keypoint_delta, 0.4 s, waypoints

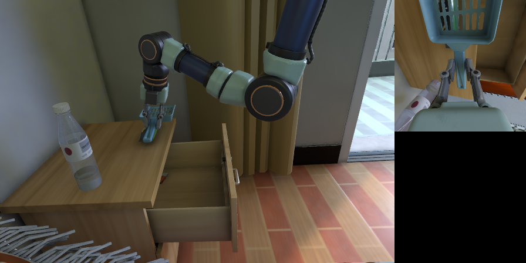R -165 300 658, -24 96 15, 97 25 -4, 23. Base. Camera 616, -4 46 89, 100 9 0

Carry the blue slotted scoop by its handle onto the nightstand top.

R386509529521505499477494501 B500500500
